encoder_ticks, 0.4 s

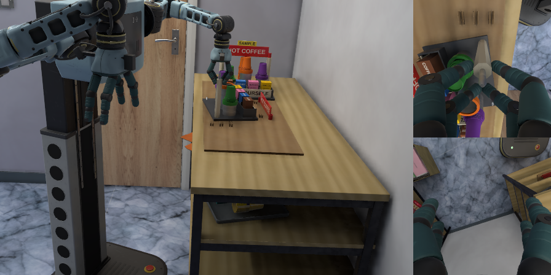R joints -49 80 75 124 99 -115 -63, 318 -411 309, 0 0 -100, 0 100 0, 112, tips 19 -66 131, 19 66 131, -19 66 131, -19 -66 131. L joints 78 111 -85 131 -91 83 -139, 292 425 173, 0 0 -100, -94 -35 0, 21, tips 19 18 131, 19 -19 131, -19 -7 131, -19 7 131. Torso joints 778. Base. Camera 800 -1176 619, -30 87 -39, 94 35 6
1490,2962,2901,3457,3178,743,1334,112,19,-66,131,19,66,131,-19,66,131,-19,-66,131,2938,3315,1080,3543,1012,2987,461,21,19,18,131,19,-19,131,-19,-7,131,-19,7,131,778,0,0,2048

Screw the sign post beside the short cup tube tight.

1489,2960,2899,3459,3176,746,1333,112,19,-66,131,19,66,131,-19,66,131,-19,-66,131,2965,3332,1051,3584,1001,2994,1086,32,19,25,131,19,-23,131,-19,-21,130,-19,22,131,780,0,0,2048
